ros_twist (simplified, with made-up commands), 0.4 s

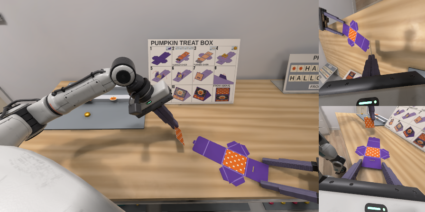R 491 -148 18, -1 85 -53, 100 1 0, 75. L 461 175 91, 30 -48 -83, -51 65 -56, 0. Base. Head 31 43. Camera 141 43 499, 63 38 -68, 52 -86 0

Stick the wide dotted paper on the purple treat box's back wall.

right_twist: {linear: {x: 0.000, y: 0.000, z: 0.000}, angular: {x: 0.00, y: 0.00, z: 0.00}}
right_gripper: {position: 0.070}
left_twist: {linear: {x: 0.032, y: -0.085, z: -0.010}, angular: {x: -0.10, y: -0.06, z: -0.35}}
left_gripper: {position: 0.000}
cmd_vel: {linear: {x: 0.000, y: 0.000}, angular: {z: 0.000}}
head: {pan: 0.00, tilt: 0.00}
